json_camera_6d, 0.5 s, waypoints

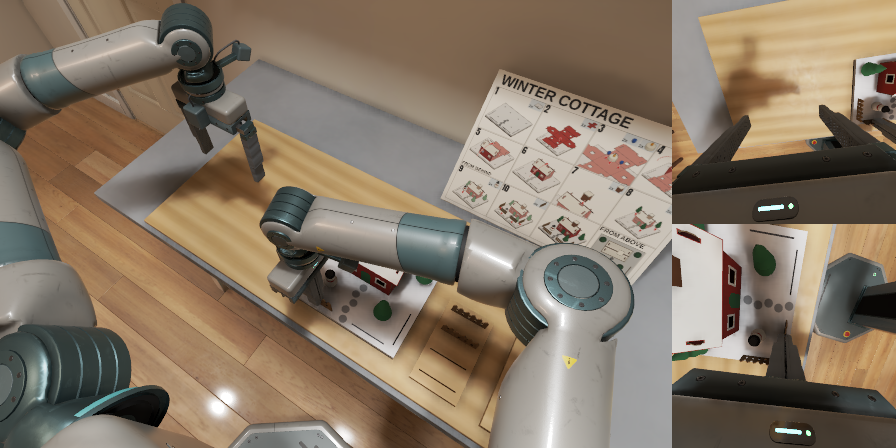R -39 139 752, 9 57 82, -55 71 -44, 1. L -208 -128 781, 3 54 84, 83 45 -32, 128. Base. Camera 759, -2 -54 -84
{"right": {"position": [-0.039, 0.139, 0.752], "rotation": [0.828, 0.415, -0.376, -0.554, 0.710, -0.435], "gripper": 0.001}, "left": {"position": [-0.208, -0.128, 0.781], "rotation": [0.554, -0.707, 0.439, 0.832, 0.454, -0.319], "gripper": 0.128}, "base": [0.000, 0.000, 0.000]}

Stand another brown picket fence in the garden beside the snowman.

{"right": {"position": [-0.038, 0.144, 0.760], "rotation": [0.832, 0.453, -0.321, -0.554, 0.707, -0.440], "gripper": 0.000}, "left": {"position": [-0.208, -0.128, 0.781], "rotation": [0.550, -0.706, 0.446, 0.835, 0.450, -0.317], "gripper": 0.128}, "base": [0.000, 0.000, 0.001]}
